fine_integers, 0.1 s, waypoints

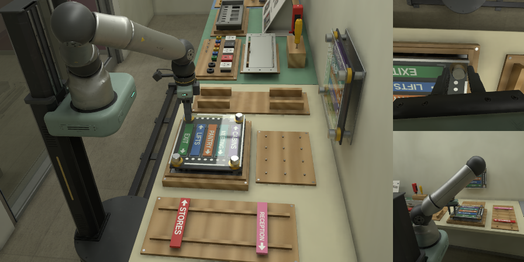R 381 -34 75, 1 0 -100, -12 99 0, 33. Base. Camera 608 -1093 786, -15 79 -59, 99 14 -7
38058,-3379,7464,-1813,31303,60,3290,0,0,0

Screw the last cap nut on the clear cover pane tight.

37984,-3417,7366,-1715,31315,63,0,-2,-32,0
